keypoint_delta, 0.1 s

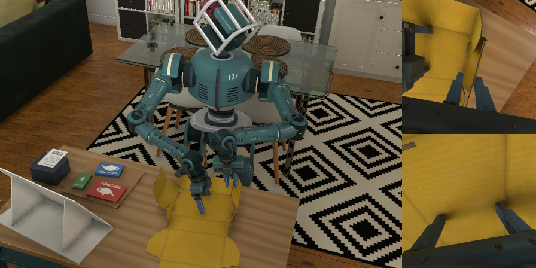R 30 1235 1276, 24 97 -5, 20 0 98, 94. L 130 1118 1250, 16 99 -3, 97 -17 -18, 22. Base. Camera 1252, 1 58 82, 100 -1 0

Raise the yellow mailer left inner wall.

R500511501498499494501500503 L509475487507499492485501510 B500500500
